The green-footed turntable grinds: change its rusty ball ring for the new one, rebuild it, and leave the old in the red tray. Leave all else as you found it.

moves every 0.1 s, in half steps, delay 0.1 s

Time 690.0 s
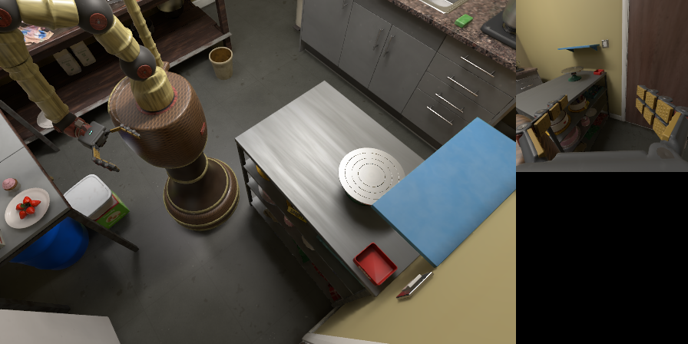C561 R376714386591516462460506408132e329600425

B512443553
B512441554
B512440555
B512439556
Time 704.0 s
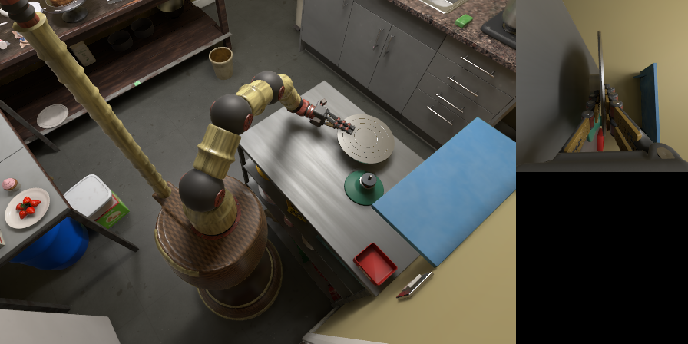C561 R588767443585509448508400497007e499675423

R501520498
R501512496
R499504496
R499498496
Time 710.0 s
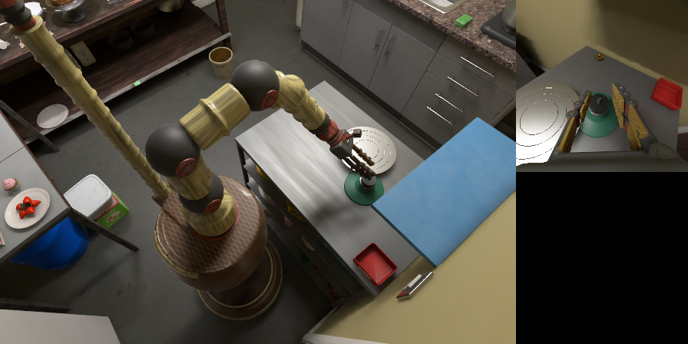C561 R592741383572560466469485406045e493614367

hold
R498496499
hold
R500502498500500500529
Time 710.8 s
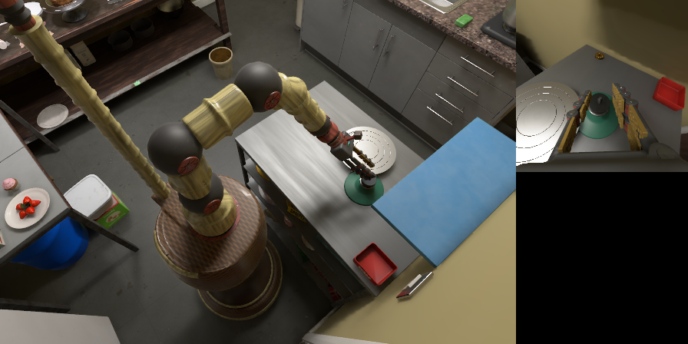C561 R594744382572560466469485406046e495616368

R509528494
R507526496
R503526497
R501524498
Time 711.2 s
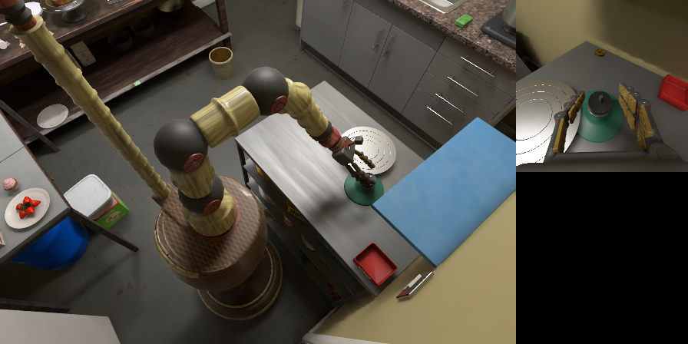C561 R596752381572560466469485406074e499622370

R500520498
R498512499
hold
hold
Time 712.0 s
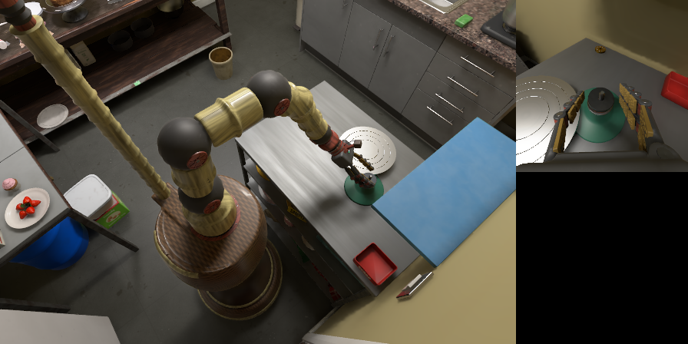C561 R596755381572560466469485406074e500624371

hold
hold
hold
hold
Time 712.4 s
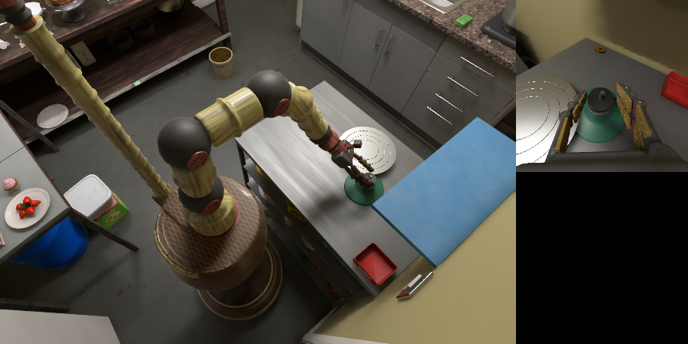C561 R596755382572560466469485406056e500624371

hold
hold
hold
R500494494500500500490
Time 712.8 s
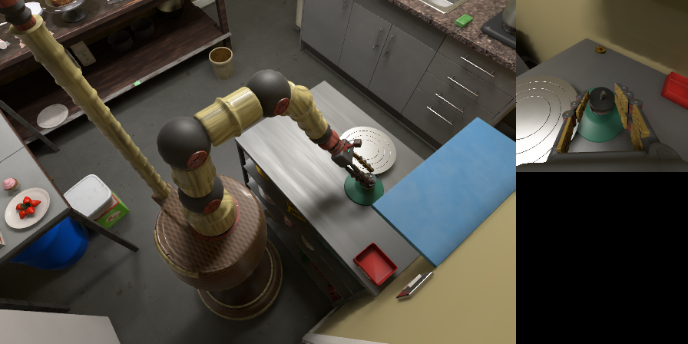C561 R596755382572560466469485406054e500624371

R500484494
R500468494
R498452492
R499454496
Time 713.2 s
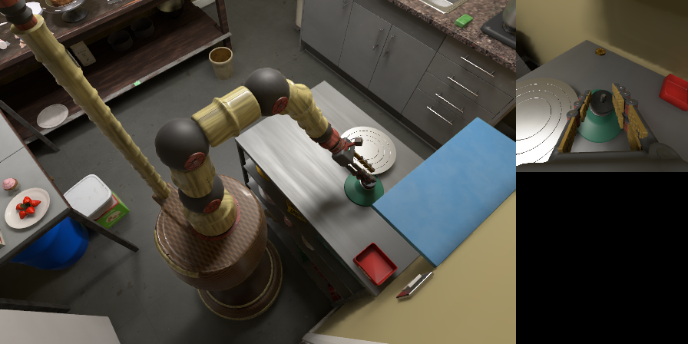C561 R596751381572560466469485406044e499622370

hold
R498496500
R500498502
R500496500500500500503
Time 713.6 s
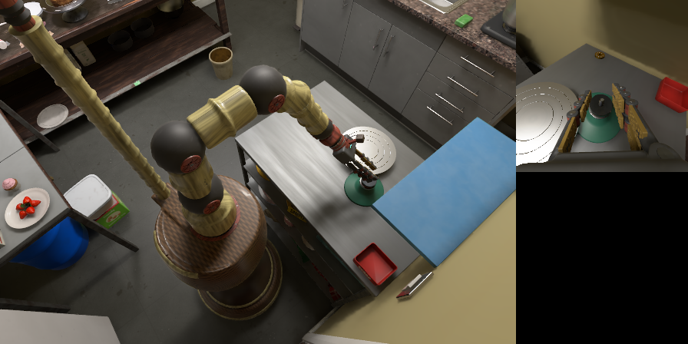C561 R596747381572560466469485406044e497618369

hold
R498496499500500500530
hold
hold
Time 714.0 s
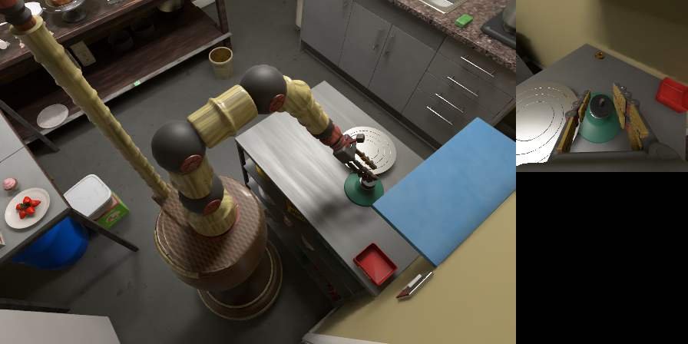C561 R596747381572560466469484406052e497618369

hold
hold
hold
R497498497
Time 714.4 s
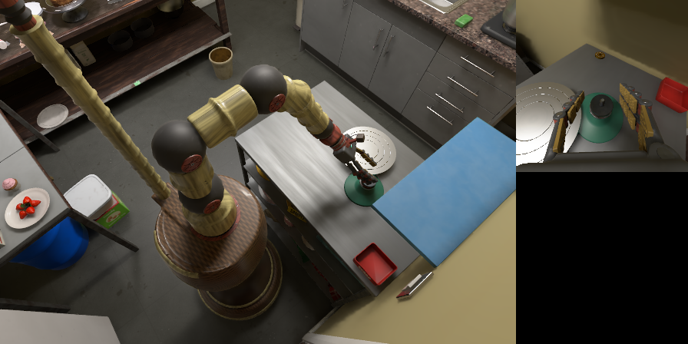C561 R596747381572560466469484406074e497618369

R499506496
R499516494
R499528494
R499532494501500498500
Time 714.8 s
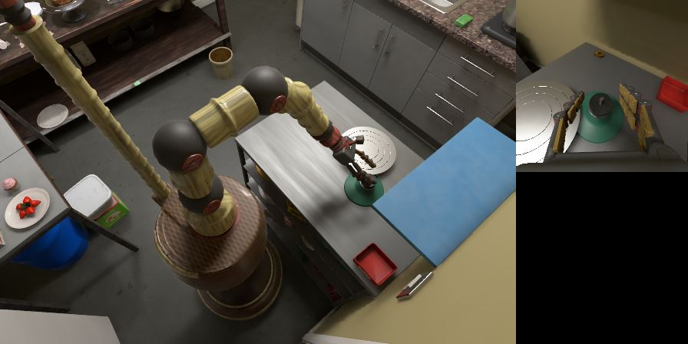C561 R596751381572560466469484406074e499621369

R499530496
R497522497
R498510499
R498502499
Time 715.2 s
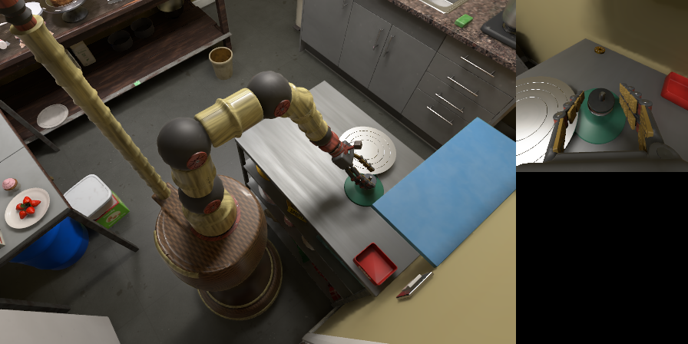C561 R596756380573560466469485406074e501625370

hold
hold
R500500498500500500476
hold
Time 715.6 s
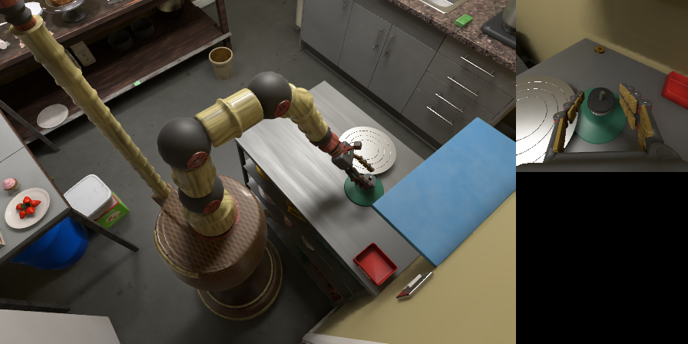C561 R596756380573560466469485406074e501625370

R500500498
hold
hold
hold
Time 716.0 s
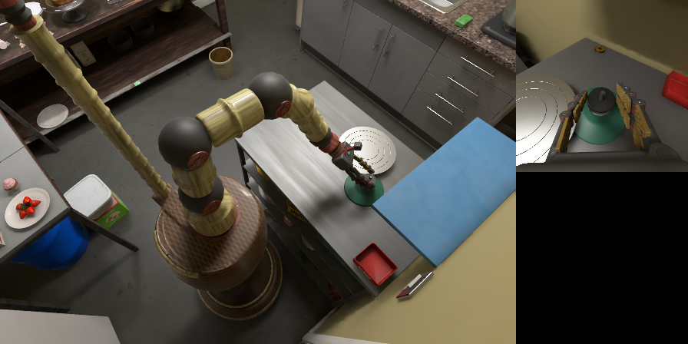C561 R596757380573560466469485406058e501626371

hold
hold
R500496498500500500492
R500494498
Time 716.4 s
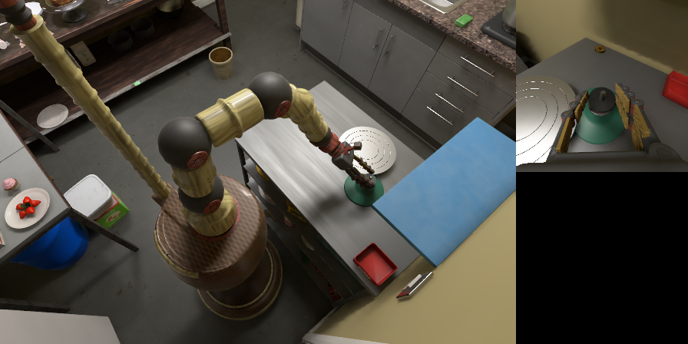C561 R596757380573560467469485406057e501626370

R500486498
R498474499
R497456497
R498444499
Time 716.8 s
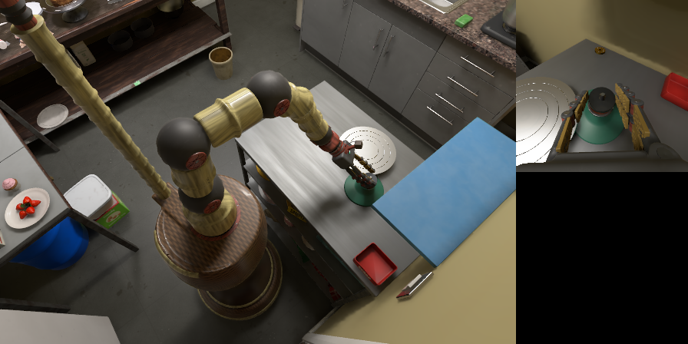C561 R596752380573560467469485406057e499622369

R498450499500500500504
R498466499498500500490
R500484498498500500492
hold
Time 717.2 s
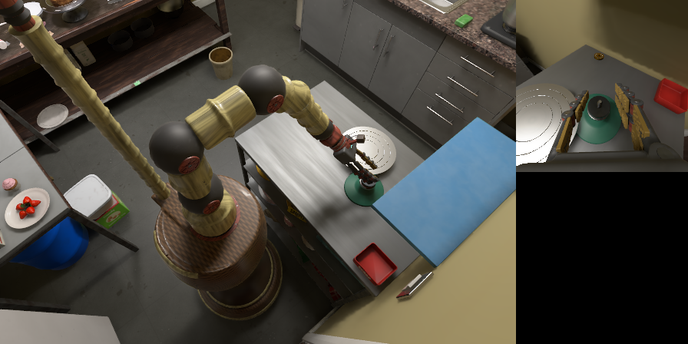C561 R596745380572560466469485406053e497617368

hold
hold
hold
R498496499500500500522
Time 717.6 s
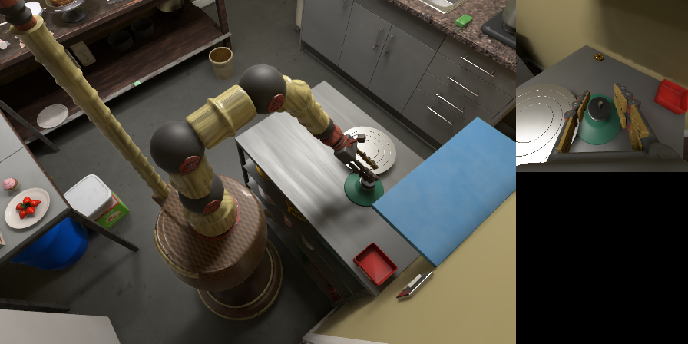C561 R597745380572560466469485406050e497617368

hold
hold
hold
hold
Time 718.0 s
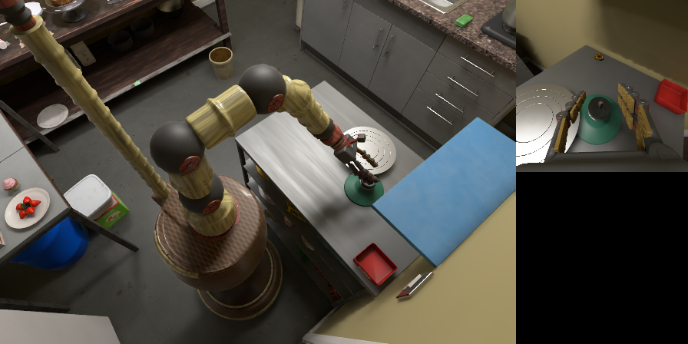C561 R596745380572560466469484406072e497617368

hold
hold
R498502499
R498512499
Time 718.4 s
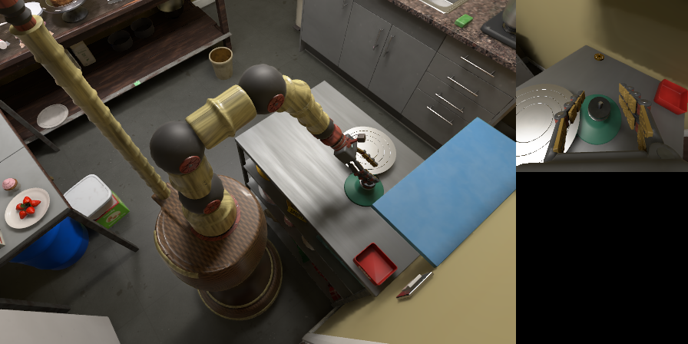C561 R596745380572560466469484406072e497617368

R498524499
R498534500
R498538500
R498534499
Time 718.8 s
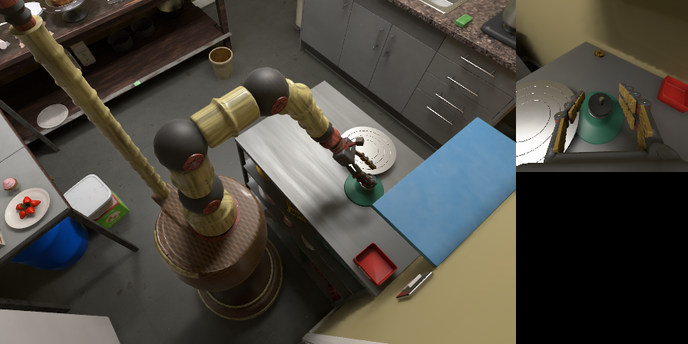C561 R596751380572560466469484406072e499621369

R497526497
R498516499
R498508499
hold
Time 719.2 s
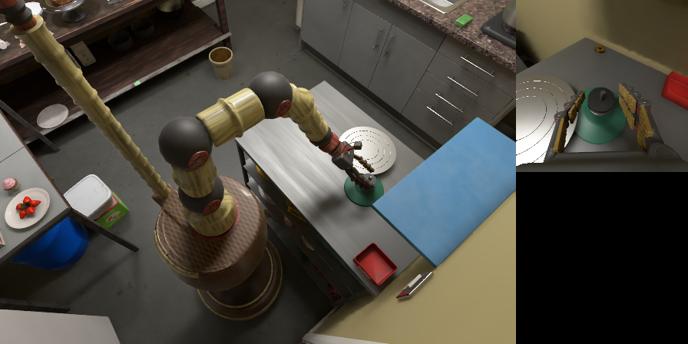C561 R596757380572560466469484406072e501626371

hold
R498496499502500500476
hold
hold
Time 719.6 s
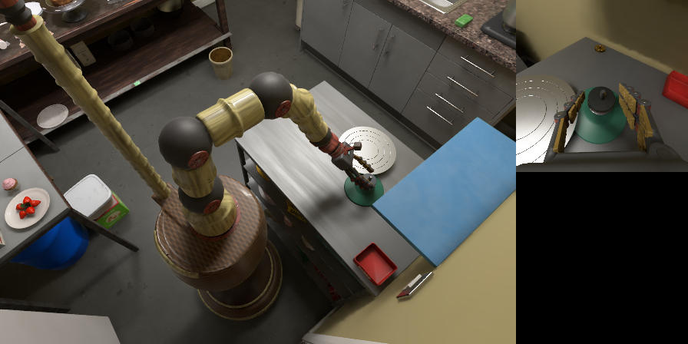C561 R596757380573560467469485406072e501626371

hold
hold
hold
hold
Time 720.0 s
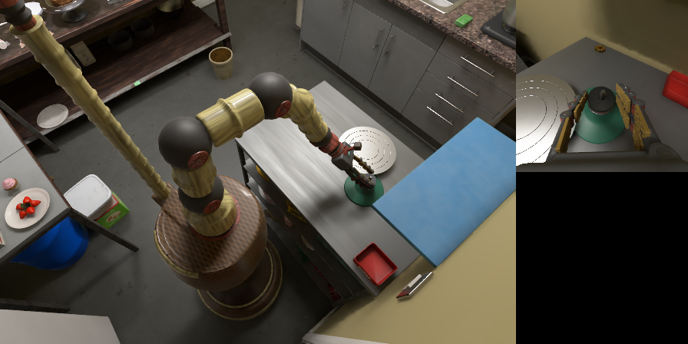C561 R596757380573560467469485406057e501626371

hold
hold
R498494499
R498488499
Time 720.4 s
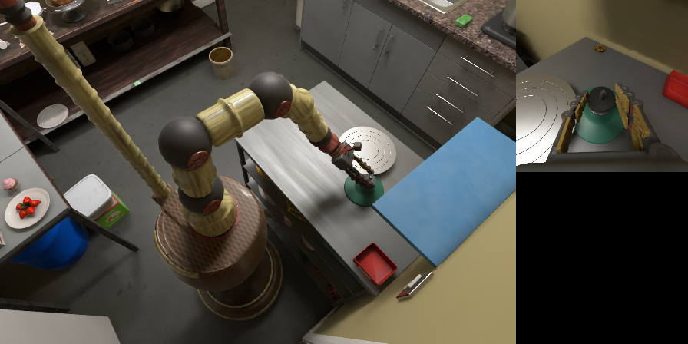C561 R596757380573560467469485406056e501626371

R500484498
R498484499
R498488499
hold
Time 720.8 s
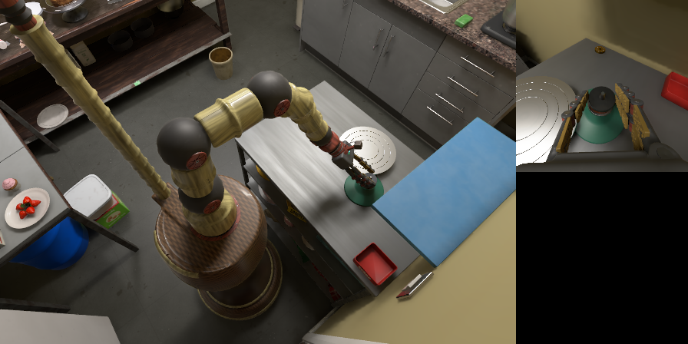C561 R596755380573560467469485406056e500624370

hold
R498486499
R498474500
R498466500
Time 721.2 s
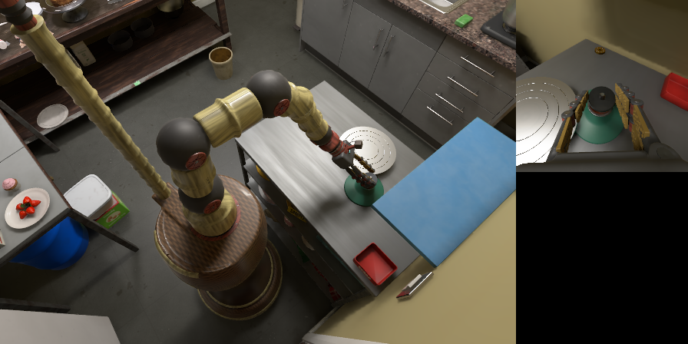C561 R596754380573560467469485406056e500623370

R498464500
R498460500
R492460502
R474462511498502500500
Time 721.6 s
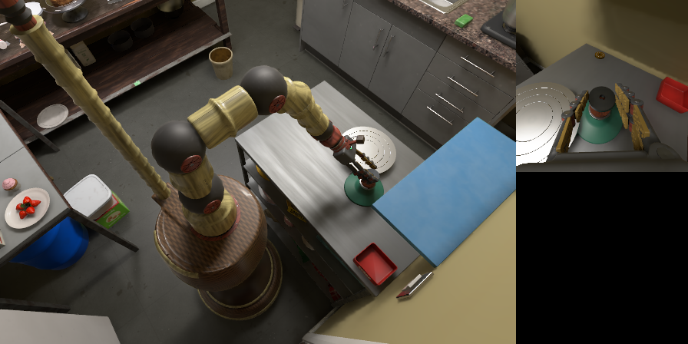C561 R596746381572560467469485406056e497617368

R452468520
R427490529500504498500
R414514534500506500500
R416540534500508500500
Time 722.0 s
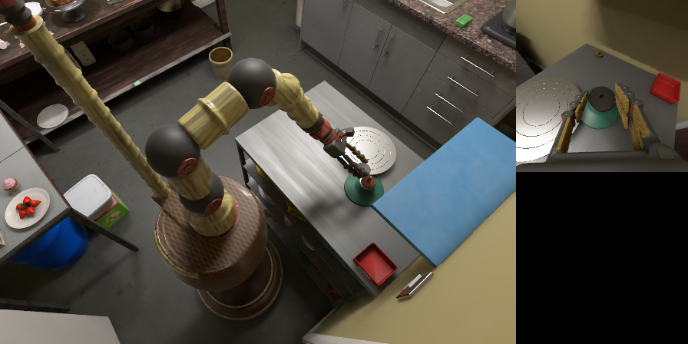C561 R585743386572560465467485407056e491614369

R427562529500506500500
R442580523500506500500
R455588518500504502500
R468584510500504502500
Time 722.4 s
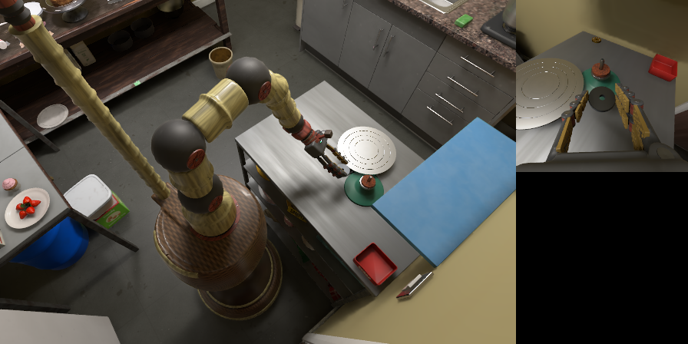C561 R570757392570559461462484409056e489621379

R477576506
R486562503
R492548500502500500500
R496532499
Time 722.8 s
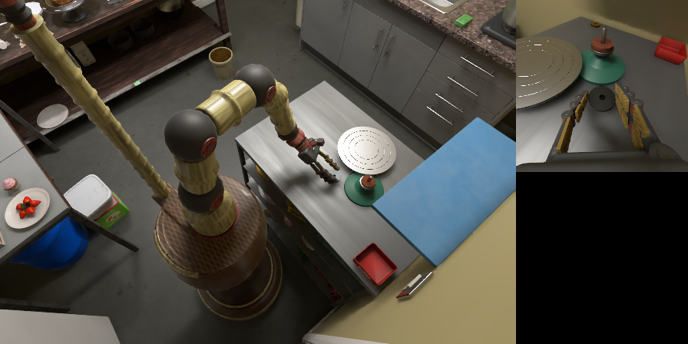C561 R566774393570559460461484409056e492636388

R498520499
R500508498
hold
R499502496502500501500
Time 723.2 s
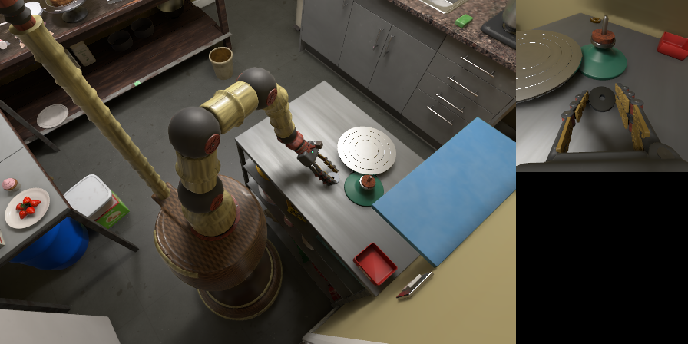C561 R566776394570559460461484409056e493638389

hold
R499502496502500501516
hold
hold
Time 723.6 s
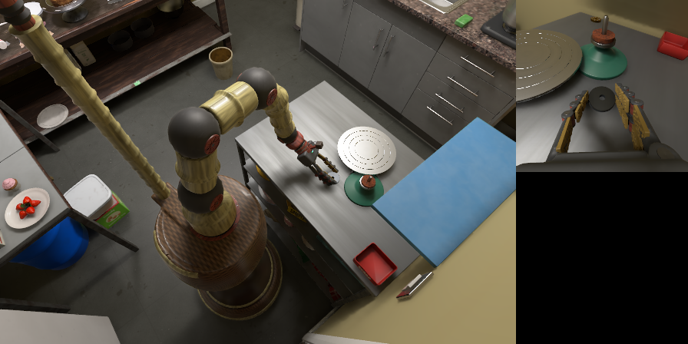C561 R566776394569560460461484409056e493638389

hold
hold
hold
hold
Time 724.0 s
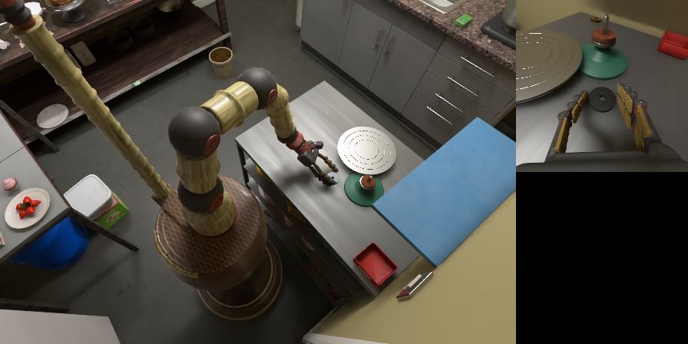C561 R566777393570560460461485409069e493638389

hold
R500498498
R500488498
R501474496
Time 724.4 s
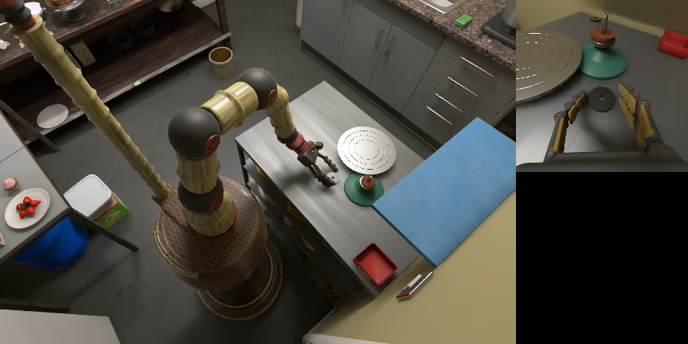C561 R566777393569560460461485409072e493638389

R512450491
R527434485500498500500
R546426476498496500500
R560426468498494499500
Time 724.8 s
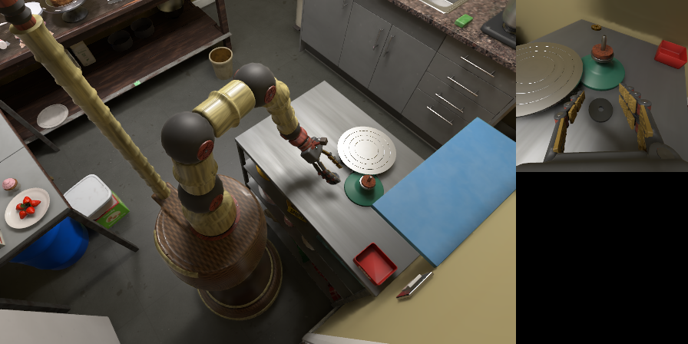C561 R571764391570560461463484408073e492628382

R570428468498494499500
R570430468498494499500
R564434469498494499500
R555442472
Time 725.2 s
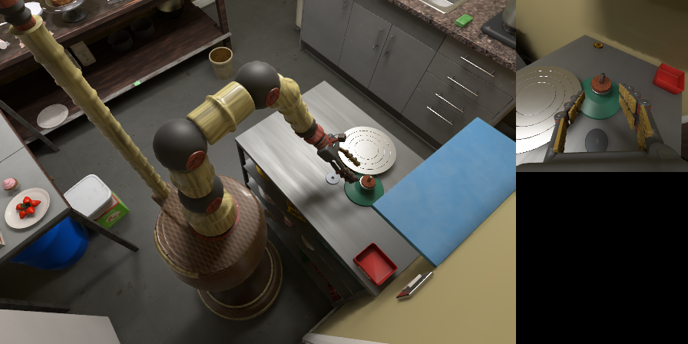C561 R584752385572560464467483407073e494621375

R538456480500496500500
R522472488
R509486494
R501494498498500499500
